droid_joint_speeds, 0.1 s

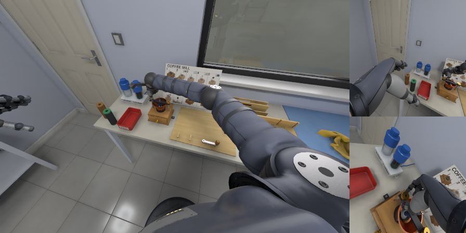R joints 75 18 -80 55 46 -61 54, 745 -138 160, 0 0 -100, 99 -15 0, 16, tips 17 25 124, 16 68 126, 7 45 70, -10 42 61, -21 41 56. L joints 21 55 9 115 79 -62 39, 542 296 401, 28 -70 -65, -95 -12 -28, 96, tips 15 12 123, 21 -106 124, 4 -106 125, -13 -107 122, -28 -104 102. Torso joints 783. Base. Head -24 49. Camera 122 -31 672, 60 -27 -75, -41 -91 0

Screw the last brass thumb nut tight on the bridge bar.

[0.00, 0.00, 0.00, 0.00, 0.00, 0.00, 0.00, 0.88, -0.050, 0.034, 0.000, 0.049, -0.031, 0.000, 0.000, 0.000, 0.000, 0.000, 0.000, 0.000, 0.000, 0.000, 0.000, 0.00, 0.00, 0.00, 0.00, 0.00, 0.00, 0.00, 0.00, 0.000, 0.000, 0.000, 0.000, 0.000, 0.000, 0.000, 0.000, 0.000, 0.000, 0.000, 0.000, 0.000, 0.000, 0.000, 0.000, 0.000, 0.000, 0.00, 0.00, 0.00]
